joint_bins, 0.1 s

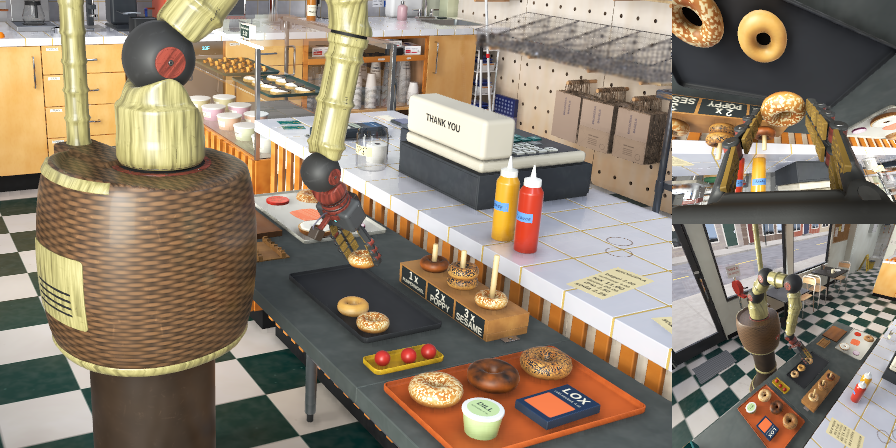R joints 14 41 38 112 -18 -47 -1, 524 -58 966, 59 9 -81, -8 100 5, 66. Torso joints 504. Base. Camera -839 -1325 1674, 67 67 -33, 71 -70 4

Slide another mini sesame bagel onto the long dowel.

134 124 124 127 130 136 133 126 128 128 128 128
